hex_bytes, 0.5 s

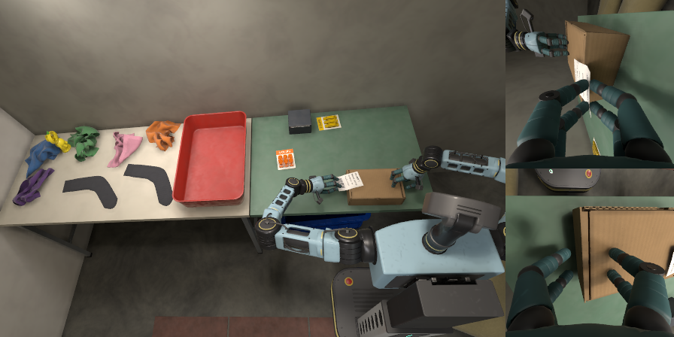R 472 1310 648, -28 96 2, -96 -29 5, 52, tips 18 -34 131, 19 34 131, -19 35 131, -19 -34 131. L 196 1307 660, 92 34 19, -33 94 -7, 0, tips 19 5 131, 19 -8 132, -19 -7 131, -19 7 131. Base. Camera 1390, -13 85 51, 99 15 0

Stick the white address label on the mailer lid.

8008008008008008008908008008008008008008007F47F8800800800800800800800800800FFF8008008008008137F680080E7F48007FE7F4800800800
